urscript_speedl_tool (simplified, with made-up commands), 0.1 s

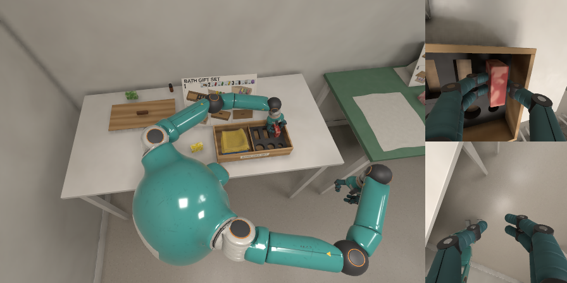R 554 927 270, 0 100 1, 66 1 -75, 30, tips 0 -24 145, 12 23 147, -12 23 147. L 351 1034 685, 29 96 4, 95 -29 11, 23, tips 0 20 145, 12 -20 146, -12 -20 146. Base. Camera 1101, -1 86 50, 100 2 0

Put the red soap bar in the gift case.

right: speedl(in_tool([0.000, 0.000, 0.000, 0.00, 0.00, 0.00]), a=5)
right: rq_move(194)
right: set_thumb([0.000, 0.000, 0.000])
right: set_index([0.000, 0.000, 0.000])
right: set_middle([0.000, 0.000, 0.000])
left: speedl(in_tool([0.002, -0.007, 0.021, -0.06, -0.01, -0.01]), a=5)
left: rq_move(240)
left: set_thumb([0.000, 0.000, 0.000])
left: set_index([0.000, 0.000, 0.000])
left: set_middle([0.000, 0.000, 0.000])
set_base([0.000, 0.000, 0.00])
